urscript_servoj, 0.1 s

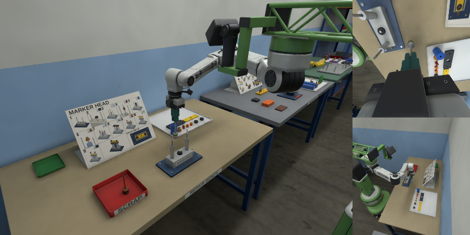R joints 20 95 -102 123 88 -77 6, 719 240 990, 0 0 -100, 99 12 0, 5. Torso joints 463. Base. Camera -83 774 1484, 74 -50 -45, -56 -83 0
servoj([0.3556, 1.6597, -1.7816, 2.1529, 1.5294, -1.3480, 0.1012])
rq_move(242)
set_torso([0.463])
set_base([0.000, 0.000, 0.0000])

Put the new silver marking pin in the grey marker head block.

servoj([0.3235, 1.6525, -1.7790, 2.1971, 1.5153, -1.3563, 0.1709])
rq_move(255)
set_base([0.000, 0.000, 0.0001])
